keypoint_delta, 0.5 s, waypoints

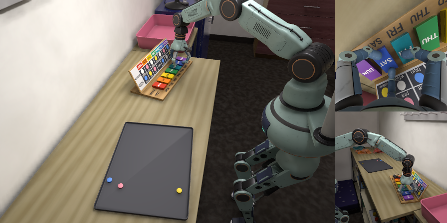R 60 710 1283, -6 99 -10, -99 -7 -10, 45, tips 0 -30 130, 27 16 133, -25 16 130. Base. Camera 741, 0 64 77, 100 0 0

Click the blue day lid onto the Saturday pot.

R509452493532502499471497492t500483515i514508513m479509517 B500500500
